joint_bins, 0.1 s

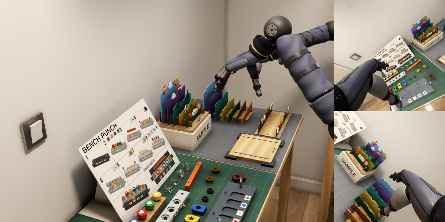R joints 59 53 -76 119 14 -55 59, 572 -156 235, 42 0 -91, 85 35 39, 96, tips 15 -12 123, 21 106 124, 4 106 125, -13 107 122, -28 104 102. L joints 3 73 39 118 79 -100 17, 404 459 432, 0 0 -100, -100 0 0, 96, tips 15 12 123, 21 -106 124, 4 -106 125, -13 -107 122, -28 -104 102. Torso joints 812. Base. Camera 50 1599 929, 42 -80 -43, -89 -45 -4

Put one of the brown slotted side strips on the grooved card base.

126 131 129 129 137 119 136 255 128 128 128 128 128 128 128 128 128 128 128 128 128 128 128 128 128 128 128 128 128 128 255 128 128 128 128 128 128 128 128 128 128 128 128 128 128 128 128 128 128 128
